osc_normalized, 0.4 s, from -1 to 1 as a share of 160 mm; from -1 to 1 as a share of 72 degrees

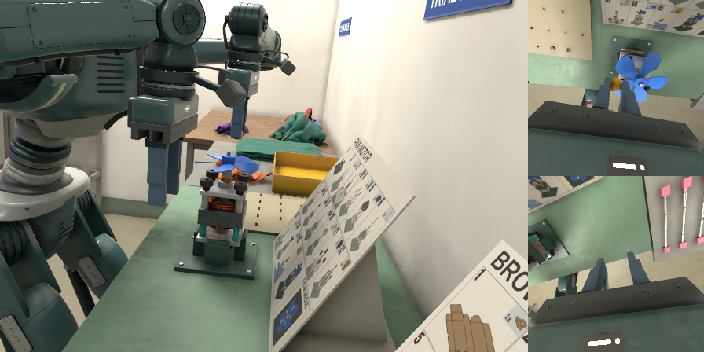R 330 -320 232, 1 0 -100, 1 -100 0, 40. L 351 35 254, 0 0 -100, 0 -100 0, 19. Base. Camera 520 -864 421, -12 96 -27, 98 15 11

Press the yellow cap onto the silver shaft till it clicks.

[0.000, 0.000, 0.000, 0.000, 0.000, 0.000, 0.28, -0.025, -0.287, 0.102, 0.000, 0.000, 0.000, 1.00, 0.000, 0.000, 0.000]
